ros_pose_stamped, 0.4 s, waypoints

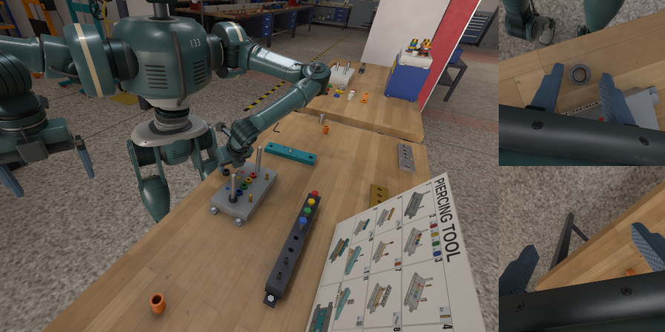R 340 -344 206, -1 -1 -100, -1 100 -1, 110. L 272 88 39, -47 0 -88, 0 100 0, 43. Base. Camera 853 -228 549, -65 46 -61, 54 84 6
right_pose: {position: {x: 0.3403, y: -0.3443, z: 0.2058}, orientation: {x: 0.004, y: -1.000, z: 0.003, w: 0.003}}
right_gripper: {position: 0.1100}
left_pose: {position: {x: 0.2719, y: 0.0880, z: 0.0386}, orientation: {x: 0.001, y: -0.970, z: -0.001, w: 0.243}}
left_gripper: {position: 0.0426}
base: {forward: 0.0000, left: 0.0000, turn_left: 0.000}

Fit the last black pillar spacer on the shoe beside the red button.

right_pose: {position: {x: 0.3403, y: -0.3445, z: 0.2061}, orientation: {x: 0.004, y: -1.000, z: 0.003, w: 0.003}}
left_pose: {position: {x: 0.2713, y: 0.0874, z: 0.0187}, orientation: {x: 0.001, y: -0.970, z: -0.001, w: 0.243}}
base: {forward: -0.0002, left: 0.0001, turn_left: 0.000}
